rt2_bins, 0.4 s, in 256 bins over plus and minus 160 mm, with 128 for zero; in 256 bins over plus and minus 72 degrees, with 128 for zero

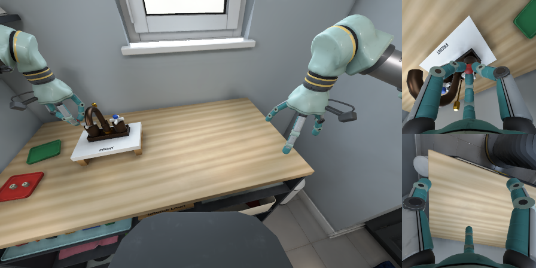R 439 -281 202, 0 0 -100, 0 100 0, 142, tips 0 -82 147, 71 41 147, -71 41 147. L 536 454 179, 1 -3 -100, -10 99 -3, 12, tips 0 14 146, 13 -7 145, -12 -6 145. Base. Camera 108 0 511, 72 -1 -69, -1 -100 0

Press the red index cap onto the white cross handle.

0 128 128 128 128 128 128 0 128 128 128 128 128 128 128 128 128 136 124 120 127 128 129 254 128 128 128 128 128 128 128 128 128 128 128 128
